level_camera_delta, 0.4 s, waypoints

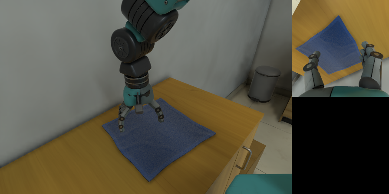R -29 340 392, 2 100 1, -99 2 -13, 98, tips 0 -58 122, 19 55 124, 0 55 124, -19 55 124. Camera 509, -2 55 84, 100 4 0

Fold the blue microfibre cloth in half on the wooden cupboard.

R497542475501468496472t500512500i500482499m500482499r500482499
